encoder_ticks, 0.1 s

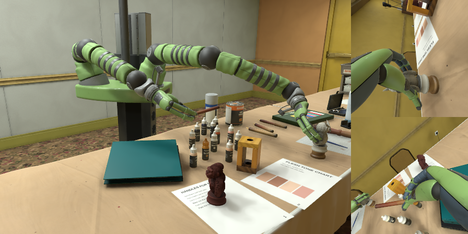R joints -33 93 32 43 -21 10 45, 587 537 164, -34 81 -48, 94 31 -14, 7, tips 15 27 146, 23 49 144, 6 49 144. L joints 46 72 -72 55 -42 -73 20, 473 996 72, 40 62 -68, -91 37 -21, 80, tips 15 6 144, 23 -88 144, 6 -89 144. Torso joints 427. Camera 1540 721 424, -93 -24 -27, -25 97 0
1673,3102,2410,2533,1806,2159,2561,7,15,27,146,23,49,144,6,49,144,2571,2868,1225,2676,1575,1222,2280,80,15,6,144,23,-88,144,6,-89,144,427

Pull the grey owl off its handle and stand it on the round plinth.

1673,3101,2409,2536,1807,2155,2564,0,16,34,146,22,44,142,6,44,142,2566,2865,1224,2686,1575,1219,2277,82,15,9,143,23,-91,144,6,-91,144,427
